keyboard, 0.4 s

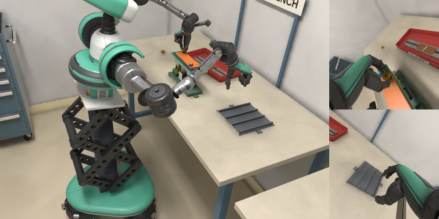R 327 676 1137, 1 100 0, 91 -1 40, 65, tips 15 6 125, 24 86 126, 6 87 125, -10 40 66, -21 39 59. L 127 707 1569, 0 100 1, 27 1 -96, 23, tips 15 -26 125, 25 -63 126, 6 -64 125, -10 -40 66, -21 -39 59. Base. Camera 1750, 1 58 81, 100 -2 0

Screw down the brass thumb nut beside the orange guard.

L> f1 w1 e24 x16 thumb 0 -5 0 index 0 3 -1 middle 0 2 0 ring 0 0 -1
